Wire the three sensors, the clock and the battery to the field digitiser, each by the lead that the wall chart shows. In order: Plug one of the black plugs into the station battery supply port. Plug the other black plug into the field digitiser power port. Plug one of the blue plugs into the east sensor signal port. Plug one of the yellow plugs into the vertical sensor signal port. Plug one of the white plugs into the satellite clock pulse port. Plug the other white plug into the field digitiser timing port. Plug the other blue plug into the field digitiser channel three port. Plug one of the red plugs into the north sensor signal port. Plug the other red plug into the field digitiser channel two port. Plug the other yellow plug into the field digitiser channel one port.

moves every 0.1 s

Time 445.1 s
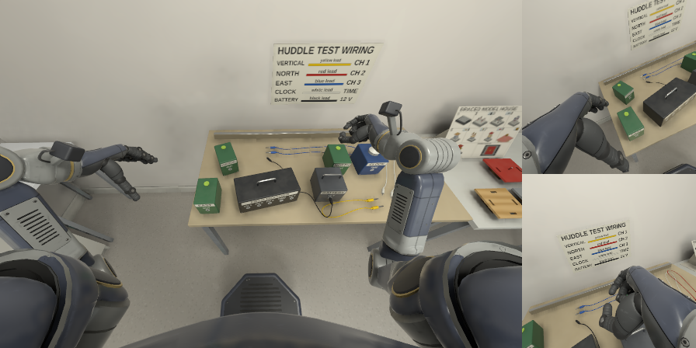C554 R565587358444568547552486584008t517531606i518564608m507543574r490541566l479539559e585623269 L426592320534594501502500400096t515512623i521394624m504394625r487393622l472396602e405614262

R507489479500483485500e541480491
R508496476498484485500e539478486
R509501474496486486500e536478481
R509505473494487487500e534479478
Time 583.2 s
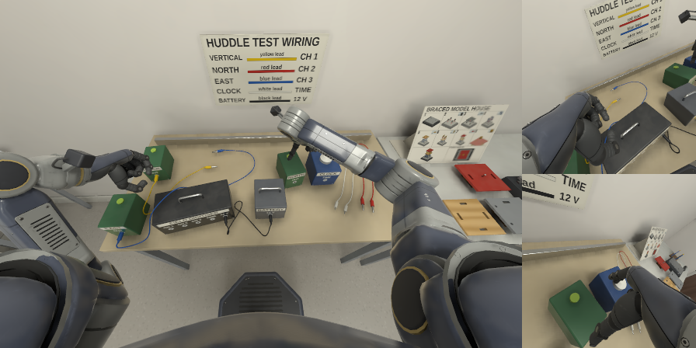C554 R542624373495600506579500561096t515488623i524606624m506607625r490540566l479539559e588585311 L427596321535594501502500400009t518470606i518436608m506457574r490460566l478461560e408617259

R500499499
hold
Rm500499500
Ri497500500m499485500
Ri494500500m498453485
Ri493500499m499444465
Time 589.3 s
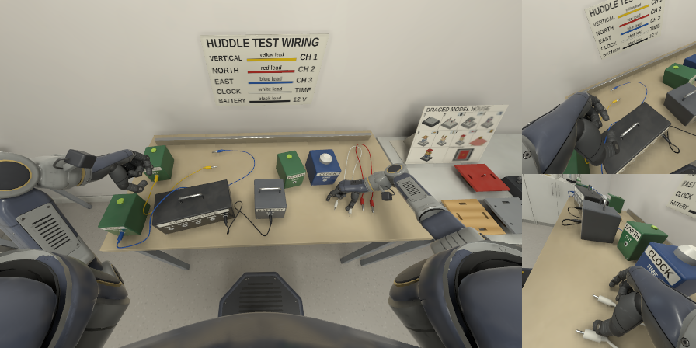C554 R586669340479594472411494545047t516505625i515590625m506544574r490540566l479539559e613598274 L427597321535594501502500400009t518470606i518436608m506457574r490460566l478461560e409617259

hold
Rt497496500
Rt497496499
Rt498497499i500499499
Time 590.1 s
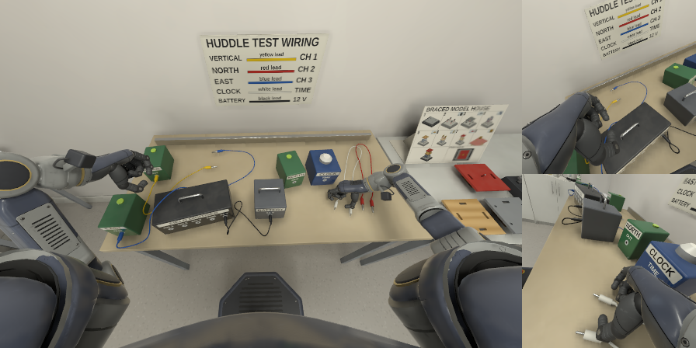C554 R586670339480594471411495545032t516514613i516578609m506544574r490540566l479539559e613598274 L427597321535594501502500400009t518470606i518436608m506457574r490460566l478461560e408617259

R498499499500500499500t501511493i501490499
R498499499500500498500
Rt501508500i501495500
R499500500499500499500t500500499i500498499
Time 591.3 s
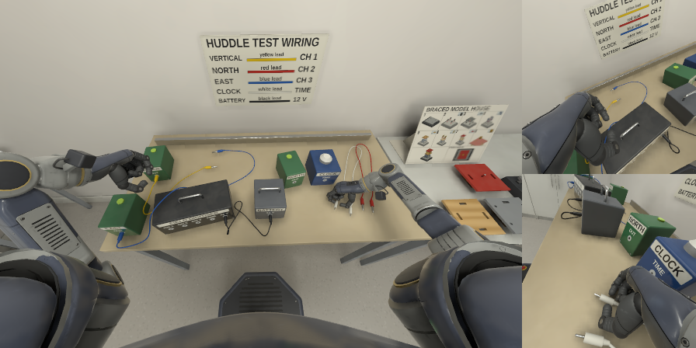C554 R585673339485594469411500545009t517529606i518563607m506543574r490540566l479539559e612598275 L427597321535594501502500400009t518470606i518436608m506457574r490460566l478461560e408617259

R500507500t500499501m500500501l500500501
R500505499
R500503499
hold
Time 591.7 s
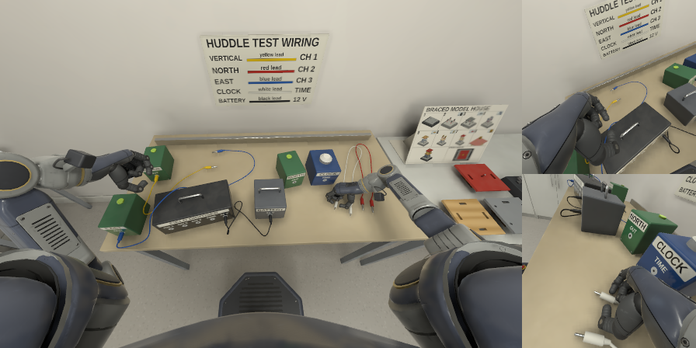C554 R585675340485594469411500545011t518529606i518566607m506544575r490540567l479539560e611599276 L427597321535594501502500400009t518470606i518436608m506457574r490460566l478461560e408617259

hold
R499501499t500501500i500499500
R499500499t499505500i500496500
hold
Rt500504500i501496500
Ri500496500
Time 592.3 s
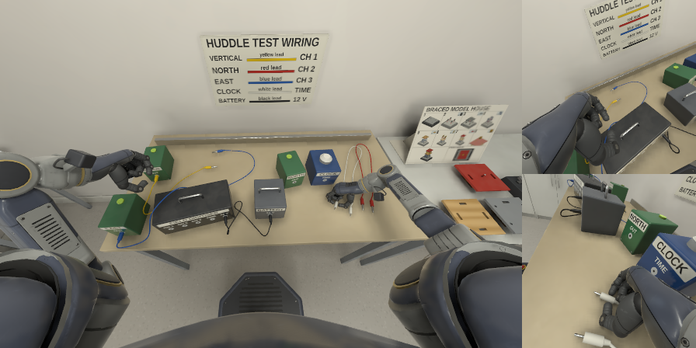C554 R585674340485594469411500545005t517533606i518562607m506543574r490540567l479539560e611599276 L427597321535594501502500400009t518470606i518436608m506457574r490460566l478461560e408617259

Ri500496501
Rt500501501i500496501
Rt500502500i501495500
Rt499500500i500499500
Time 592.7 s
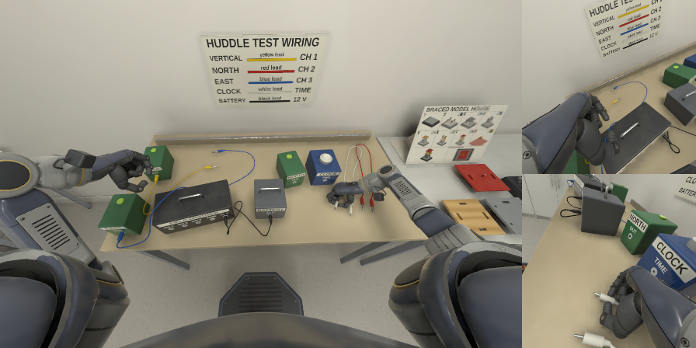C554 R585674340485594470411500545002t518534607i518558608m506543574r490540567l479539560e611599276 L427597321535594501502500400009t518470606i518436608m506457574r490460566l478461560e408617259

Rt500502498i500497498m500500499r500500499l500500499
Rt501506497i501494497m500500497r500500497l500500497
Rt501509496i502492496l501500497
R500497499t501505498i501496498m500500497r500500497
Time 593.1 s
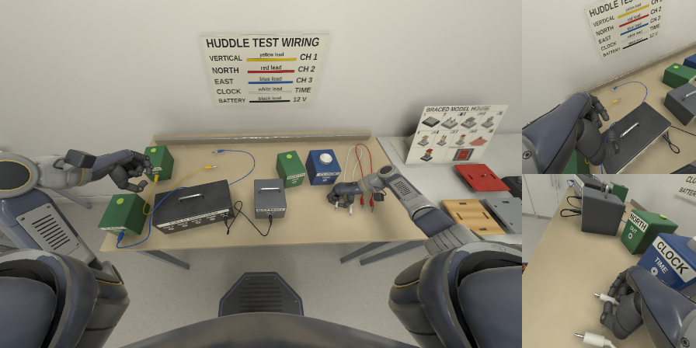C554 R585675340485594469411500545000t518535605i519556607m506544572r490540564l479539557e611599276 L427597321535594501502500400009t518470606i518436608m506457574r490460566l478461560e408617259

R500494499t500504499i500497499m500500497r500500497l501501497
R500492499m500500497
R500490499m500500497r500500497
R500486499m500500497r500500497l500500498e506493498
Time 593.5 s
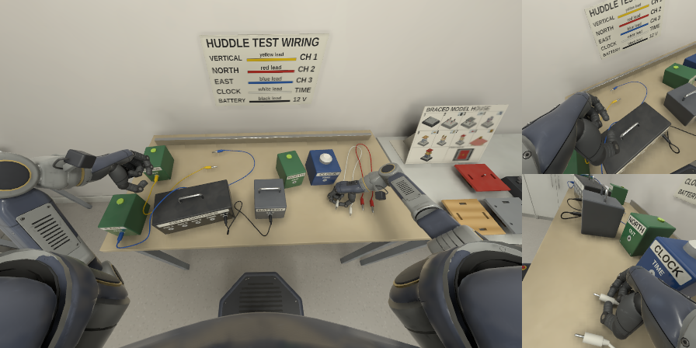C554 R585672340485594469411500545000t517535606i518557608m506544569r491540561l479540555e612598275 L427597321535594501502500400009t518470606i518436608m506457574r490460566l478461560e408617259

R499483499e507491498
R500484499m500500497r499501498l500500498
R500488498
R499493499
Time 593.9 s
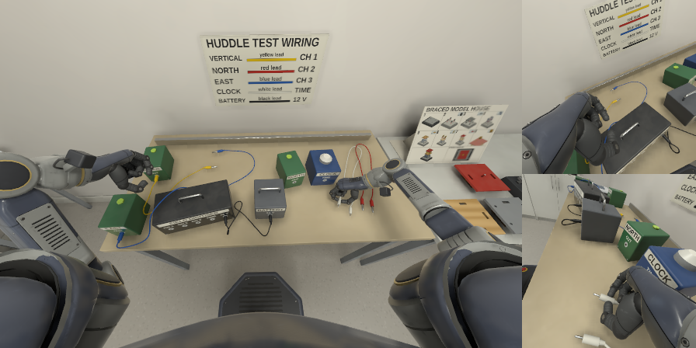C554 R585665339485594470411500545000t517535606i518557608m506544565r490541558l479540553e615595273 L427597321535594501502500400009t518470606i518436608m506457574r490460566l478461560e408617259

Rm500501499r500501499l500501499
R500499499
hold
R500499499500501500500t501505498i501495498r500501499
R499499499500504500500t501507496i501493496
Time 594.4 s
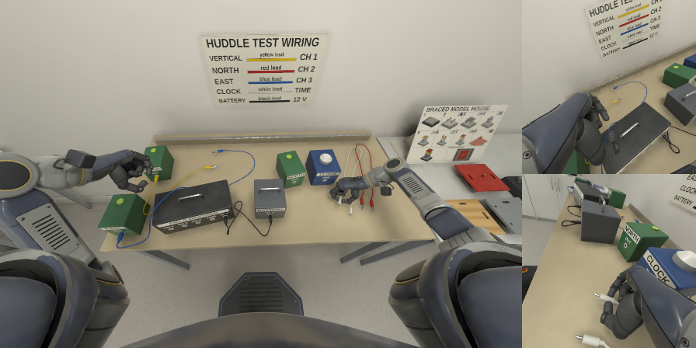C554 R585665339485594469411500546001t517535606i518557608m506545564r490542557l478541552e615595273 L427597321535594501502500400009t518470606i518436608m506457574r490460566l478461560e408617259

R499499499500509500500t502508496i502492496m500500499r500501499
R499499498500514500500t502509496
R498498498500519500500
R497498498500524500500i501492496l500501499e503506469
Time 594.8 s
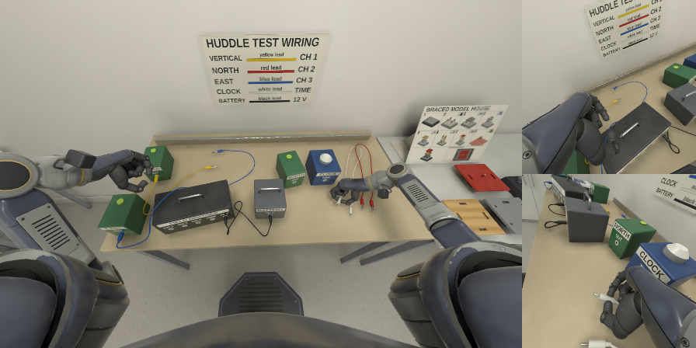C554 R584664339478594473422500563000t518536606i520556608m506545563r490542557l478541552e616598265 L427597321535594501502500400009t518470606i518436608m506457574r490460566l478461560e408617259

R498498498501527500500
R497498498501528500500
R497497498500528500500t501509495i501491495e498506468
R497498498500528500500t501511494i501489494
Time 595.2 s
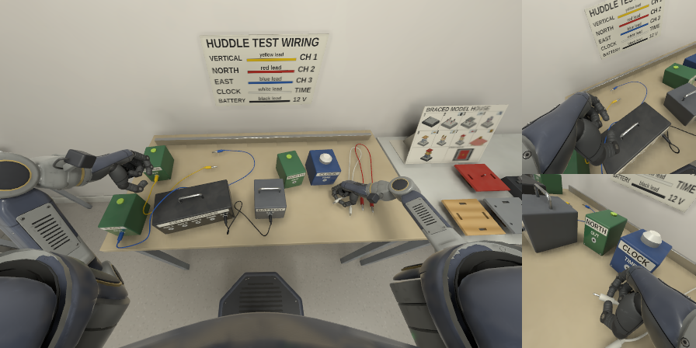C554 R583664340470594485456500590000t518536606i519556608m506545563r490542556l478542551e616601250 L427596321535594501502500400009t518470606i518436608m506457574r490460566l478461560e408617259

R497498498500528500500t502513493i502488493
R497498498500528500500t502515492i503487492
R496498498500528500500t502516490i503485490
R496498498500528500500t503518489i504484489
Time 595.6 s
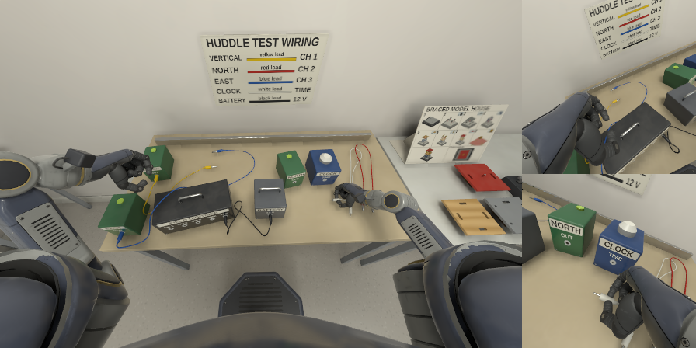C554 R582663340466594497492500600000t518536606i519556608m506544563r490542556l478542551e613603238 L427596321535594501502500400009t518470606i518436608m506457574r490460566l478461560e408617259

R496498498500528500500t502518489r499501499e485512484
R497497498500528500500i503483489e483514488
R497498498500528500500e482515492
R497498498500529500500e486512499
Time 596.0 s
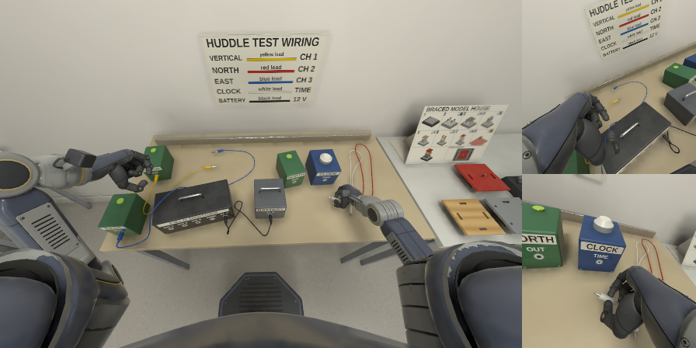C554 R580662340468594512534500594000t518536606i519556608m506544563r489543556l478542551e605609232 L427596321535594501502500400009t518470606i518436608m506457574r490460566l478461560e408617259

R497498499500529500500e487512504
R497498499500528499500e486515509
R497498499500528499500e488514514
R497498498500529500500e491511521
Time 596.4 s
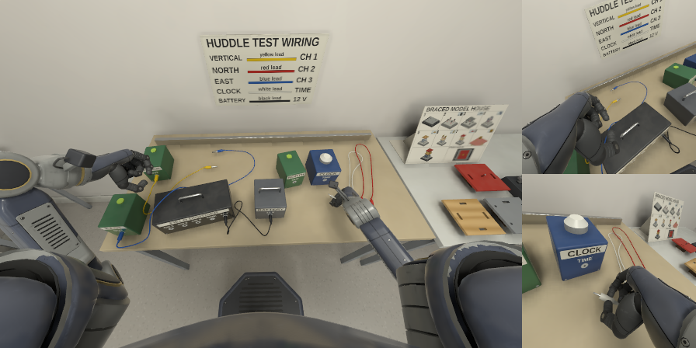C554 R579661340477594526575500567000t518536606i519556608m506544563r489543556l478542551e600615235 L427596321535594501502500400009t518470606i518436608m506457574r490460566l478461560e408617259

R496498498499529500500e494510527
R496498499499528500500e486514528
R497499500500527499500e472520522
R497499499500524499500
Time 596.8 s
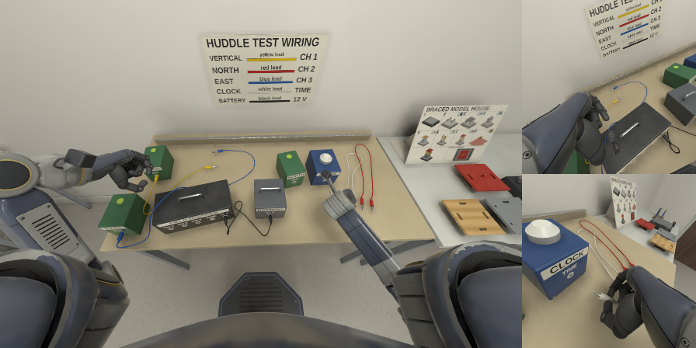C554 R578660340490594533596500529000t518536606i519556608m506544563r489543556l478542551e592621245 L427596321535594501502500400009t518470606i518436608m506457574r490460566l478461560e408617259

R497499498500520500500
R498499498500514500500
R499500498499509500500t502514492i502487492m500501499e477509505
Rt501509495i501491495
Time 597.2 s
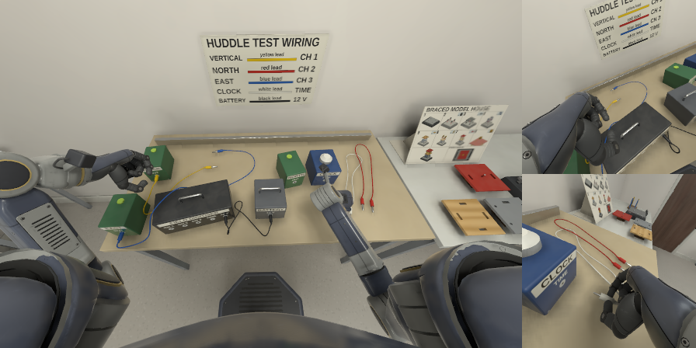C554 R577660340498594534600500506000t518536606i519556608m506545563r489543556l478542551e580627249 L427597321535594501502500400009t518470606i518436608m506457574r490460566l478461560e409617259

R500500499500501500500t501508496i501492496
hold
hold
hold
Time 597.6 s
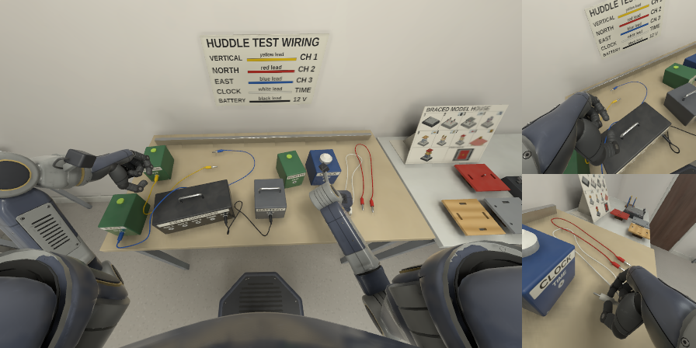C554 R577660340498594534600500505000t518536606i519556608m506545562r489543556l478542551e579627249 L427596321535594501502500400009t518470606i518436608m506457574r490460566l478461560e408617259

R500503507498500499500
R500507516495501499500
R499510522492501500500
R499509526492501500500i502491494
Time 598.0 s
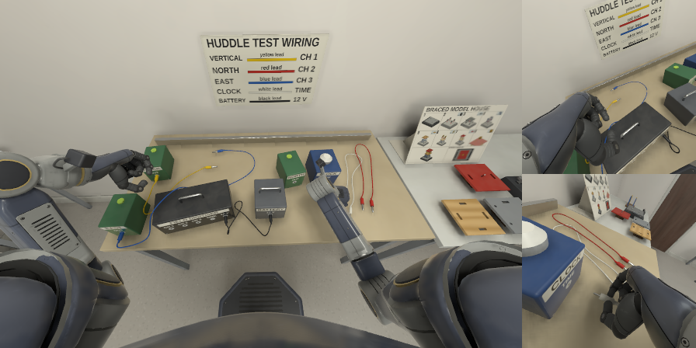C554 R577663346499596527600500504000t518536606i519556608m506545562r489543556l478542551e580627260 L427597321535594501502500400009t518470606i518436608m506457574r490460566l478461560e409617259

R499505522495501500500t502511494i502489493
R499502514t502513493i502488492
R499500505500500500500t502512493i501489493
R500499500t501508496i501492496
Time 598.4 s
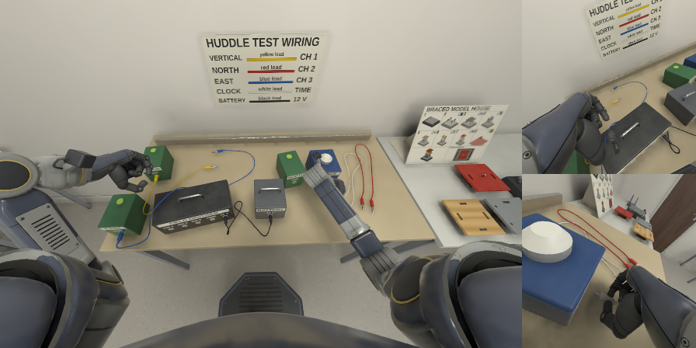C554 R576665353500598522600499503000t518536606i519556608m506545562r489543556l478542551e582623270 L427596321535594501502500400009t518470606i518436608m506457574r490460566l478461560e408617259

hold
hold
Ri501492495
hold
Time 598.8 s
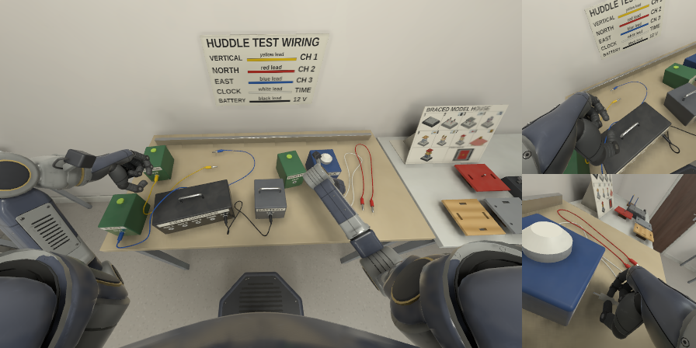C554 R576665353500598522600499503000t519536606i519556608m506545562r489543556l478542551e583623270 L427597321535594501502500400009t518470606i518436608m506457574r490460566l478461560e408617259

hold
hold
hold
R501500502500497500500
R501500504500494500500
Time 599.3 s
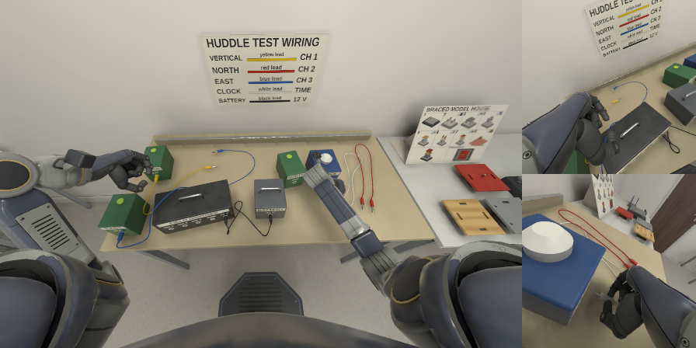C554 R577665353500598522600499505000t519536606i518556608m506545562r489543556l478542551e583623270 L427596321535594501502500400009t518470606i518436608m506457574r490460566l478461560e408617259

R501499504
R500499505
R500500505
R500499503
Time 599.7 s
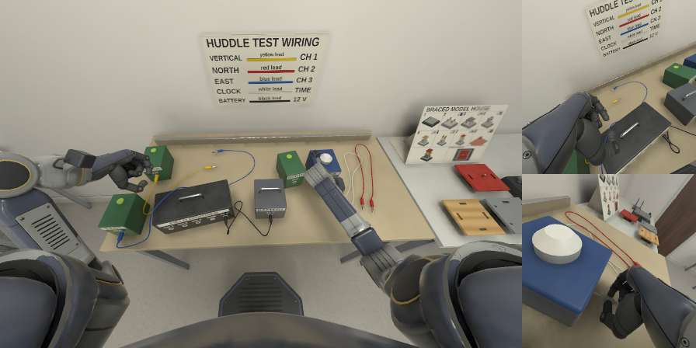C554 R576665356499598522600499508000t519536606i518556608m506545562r489543556l478542551e583623271 L427596321535594501502500400009t518470606i518436608m506457574r490460566l478461560e408617259

R500499502
R500500502
R500500503
R500499504
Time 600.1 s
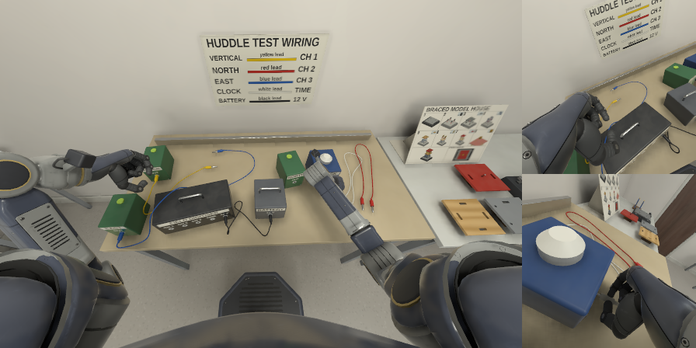C554 R576665357499598522600499508000t518536606i518556608m506545562r489543556l478542551e583622273 L427596321535594501502500400009t518470606i518436608m506457574r490460566l478461560e408617259

R500499503501499500500t502510495i502490494
Rt502511494i502488493
Rt503513493i503487492
Rt503515492i502485490
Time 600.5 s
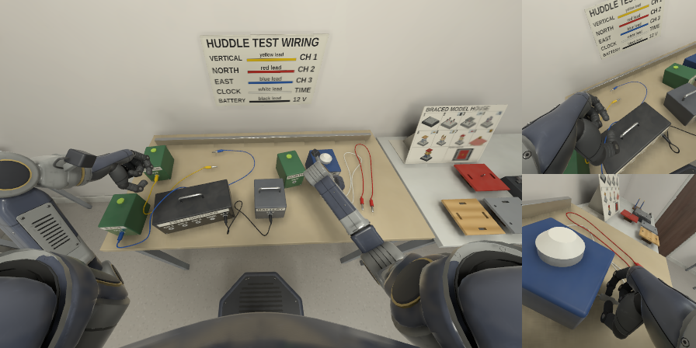C554 R577665357499598522600499508000t517536606i523557609m506545562r489543556l478542551e583622273 L427596321535594501502500400009t518470606i518436608m506457574r490460566l478461560e408617260

Rt503516491i499482487
Rt505517490
R501499498500500500500i504483488e503498501
R502500493
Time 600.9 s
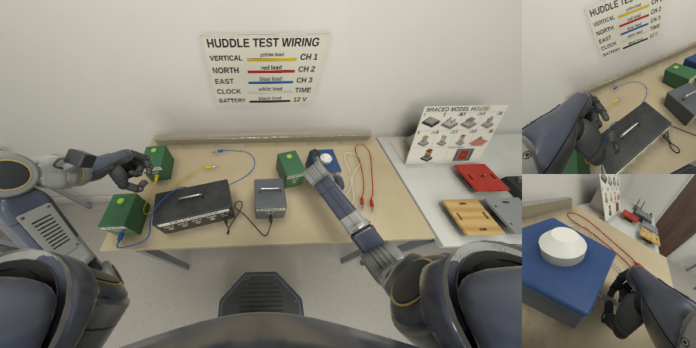C554 R576665357499597522600499509000t517536606i519556608m506545562r489543556l478542551e584622273 L427597321535594501502500400009t518470606i518436608m506457574r490460566l478461560e409617259

R503500491496500510500t504516491i503485489
R502500493490499529500t503511494i503489493
R501499497490498531500
R500498499496498516500t503513493i503487492
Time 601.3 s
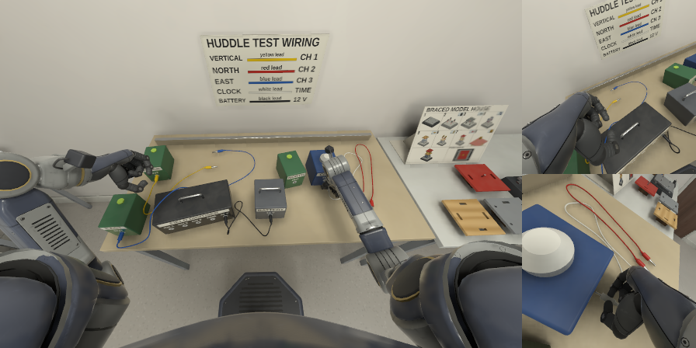C554 R576665354469594512595531508000t518536606i519556608m506545562r489543556l478542551e586622271 L427597321535594501502500400009t518470606i518436608m506457574r490460566l478461560e409617259

Rt502509496i502491495
Rt502508496i502492495
hold
hold
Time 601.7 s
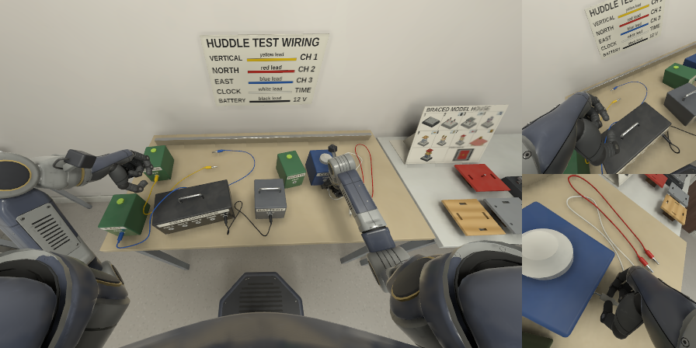C554 R576665354465593511594534509000t518536606i519556608m506545562r489543556l478542551e586622270 L427597321535594501502500400009t518470606i518436608m506457574r490460566l478461560e409617259

R501499502
R500499504e505495508
R500500504
R501500503
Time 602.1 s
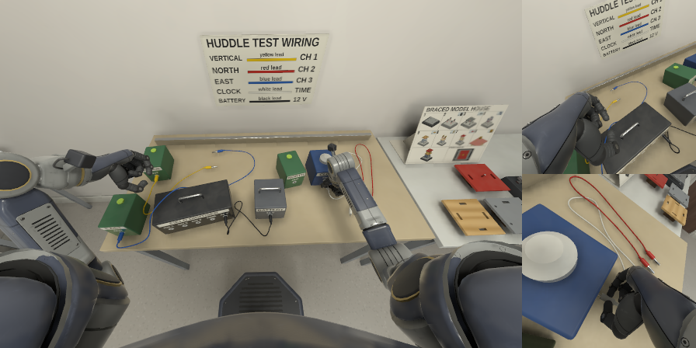C554 R575665356465593511594534509000t518536606i519556608m506545562r489543556l478542551e587621272 L427597321535594501502500400009t518470606i518436608m506457574r490460566l478461560e408617259

R500499503
R500499503
R500499503
R500499504t503510495i501490493
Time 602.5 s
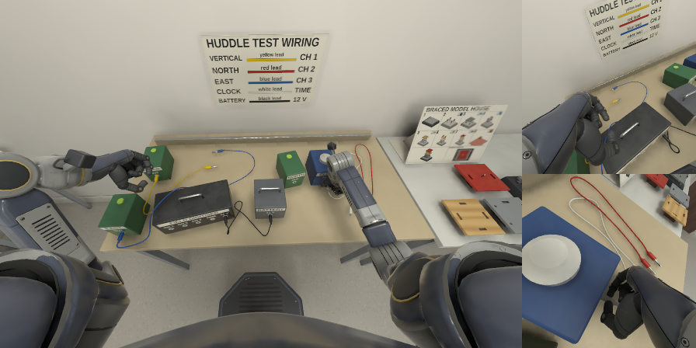C554 R576665357465593511594534509000t517536606i519557608m506545562r489543556l478542551e587620274 L427597321535594501502500400009t518470606i518436608m506457574r490460566l478461560e409617259

R500499503500500500500t504511494i502488492
Rt504513493i503487491
Rt504515492i503485490
R500500502t504517491i504484489
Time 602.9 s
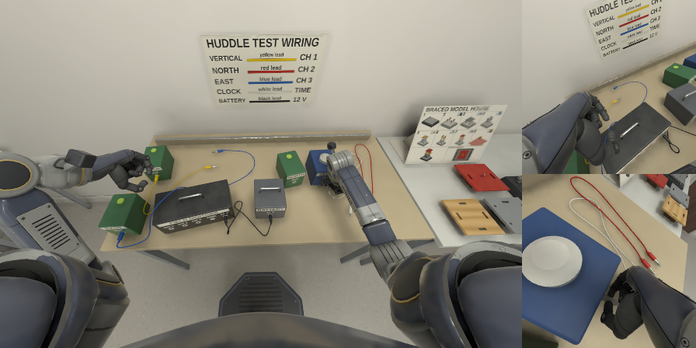C554 R576665358465593510594534508000t517536606i518556608m506545562r489543556l478542551e587620275 L427597321535594501502500400009t518470606i518436608m506457574r490460566l478461560e409617260

Rt504518490i504483488
R500500497
R500500493502500497500
R501501491510502483500t504516492i504485490
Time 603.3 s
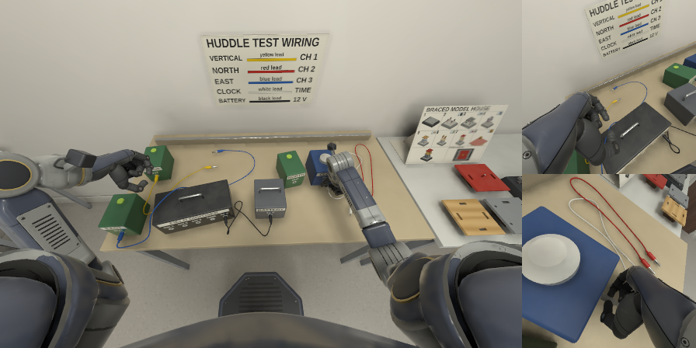C554 R576665356467594512594532509000t518536606i519556608m506545562r489543556l478542551e587621272 L427597321535594501502500400009t518470606i518436608m506457574r490460566l478461560e408617259

R500500492518503470500t503511495i503488493e485514477
R497497495515502476500t502509496i502490494
R497497499507501490500t502511494i502489493
R500500500t502508496i502491495
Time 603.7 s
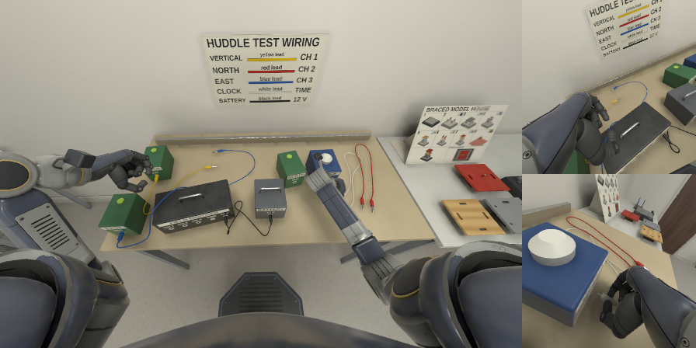C554 R577664356497595531600500509000t519536606i518556608m506545562r489543556l478542551e582625266 L427596321535594501502500400009t518470606i518436608m506457574r490460566l478461560e409617260

Ri502492495
hold
hold
R500499498
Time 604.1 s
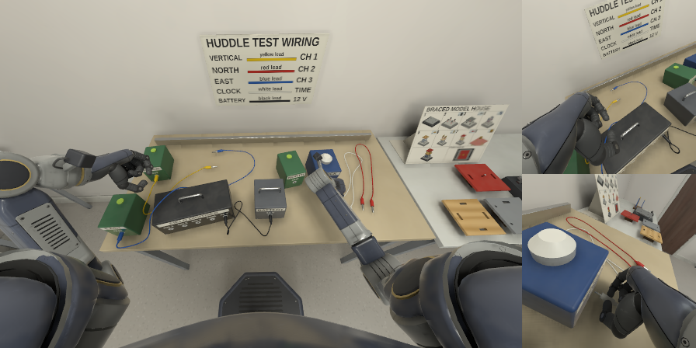C554 R577665355497595530600500509000t519536606i519557608m506545562r489543556l478542551e582625266 L427596321535594501502500400009t518470606i518436608m506457574r490460566l478461560e408617259

R500499498
hold
hold
R500499501501495500500
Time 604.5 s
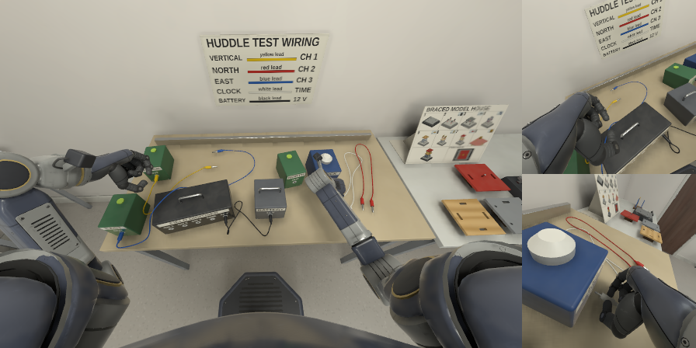C554 R576665355497595531600500510000t519536606i519557608m506545562r489543556l478542551e582625265 L427596321535594501502500400009t518470606i518436608m506457574r490460566l478461560e408617259

R500499502501491500500
R500499502500494500500t501507497
R500499502
R500500503
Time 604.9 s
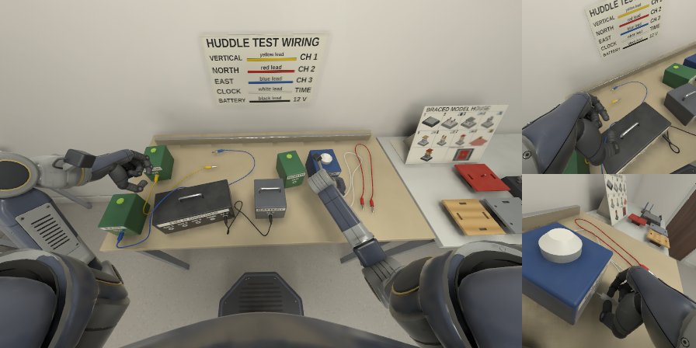C554 R576665357495595530599500517000t519536606i519557608m506545562r489543556l478542551e583625264 L427596321535594501502500400009t518470606i518436608m506457574r490460566l478461560e408617259

R500500503
R500499503
R500499502
hold
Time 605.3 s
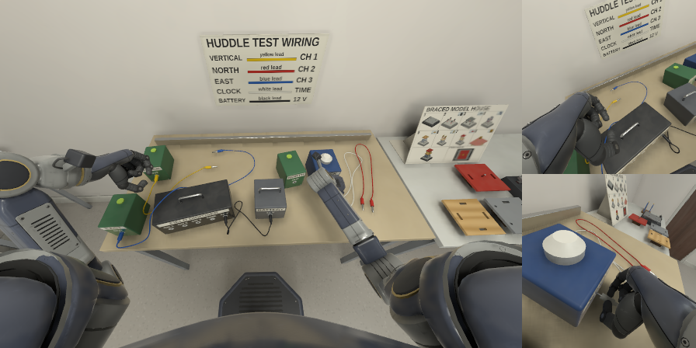C554 R576665358495595530599500517000t519536606i519557608m506545562r489543556l478542551e583624266 L427596321535594501502500400009t518470606i518436608m506457574r490460566l478461560e408617259

Rt501508496i501490494
Ri501491494
hold
R501500500i502492495
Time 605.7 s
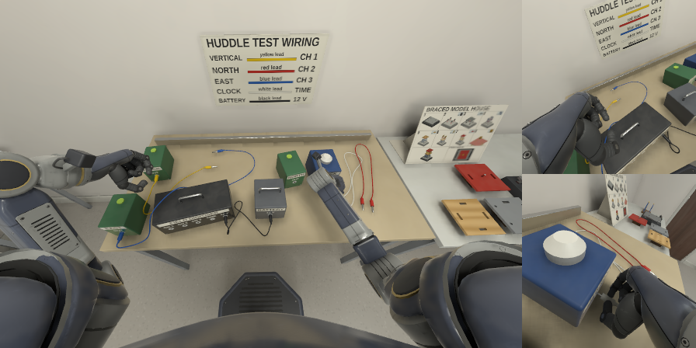C554 R576665358495595530599500517000t519536606i518556608m506545562r489543556l478542551e583624266 L427596321535594501502500400009t518470606i518436608m506457574r490460566l478461560e408617259

R500499503t502509496i502490494
R499499506t502511494i503488492
R499499507t503513493i503487491
R499499507t502515492i503485490
